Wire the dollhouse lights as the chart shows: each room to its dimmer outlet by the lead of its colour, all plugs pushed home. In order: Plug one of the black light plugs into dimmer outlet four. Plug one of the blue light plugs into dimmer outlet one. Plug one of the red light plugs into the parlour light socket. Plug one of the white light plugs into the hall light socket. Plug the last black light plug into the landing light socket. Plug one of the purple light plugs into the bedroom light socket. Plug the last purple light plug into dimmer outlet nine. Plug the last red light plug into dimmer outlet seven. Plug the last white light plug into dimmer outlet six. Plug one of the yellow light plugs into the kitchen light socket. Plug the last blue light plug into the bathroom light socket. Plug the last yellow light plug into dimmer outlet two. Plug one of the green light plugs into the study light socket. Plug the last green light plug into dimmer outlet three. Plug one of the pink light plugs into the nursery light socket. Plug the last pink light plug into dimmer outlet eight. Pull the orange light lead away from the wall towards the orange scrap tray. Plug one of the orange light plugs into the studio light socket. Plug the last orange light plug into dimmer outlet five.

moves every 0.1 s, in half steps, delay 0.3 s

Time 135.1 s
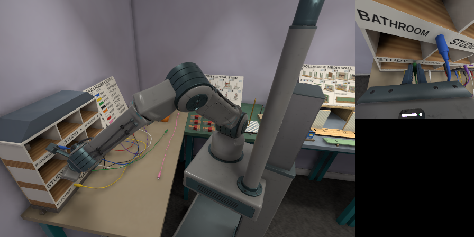C529 R394624364437565543515456589010e502535346

hold
hold
R492500502
R502500500
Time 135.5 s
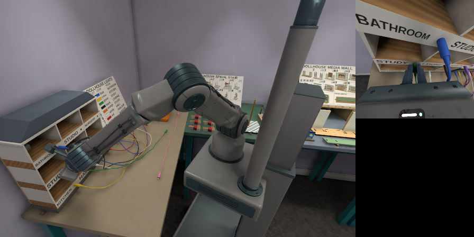C529 R393624364438565543515456588010e501535347

R504500499
R504500499500500502510
R502500502500500500508
hold
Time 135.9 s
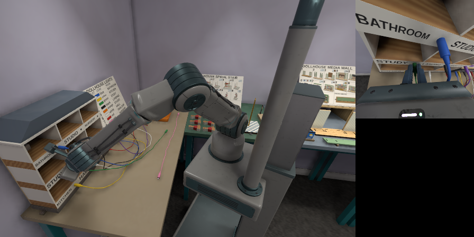C529 R393624364437565543515456589010e502535346

hold
hold
hold
R500498500
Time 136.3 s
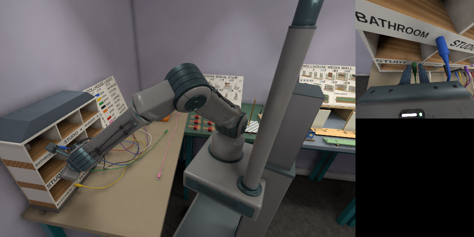C529 R394624364437565543515456589018e502535346

hold
R500498498
hold
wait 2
R510496498
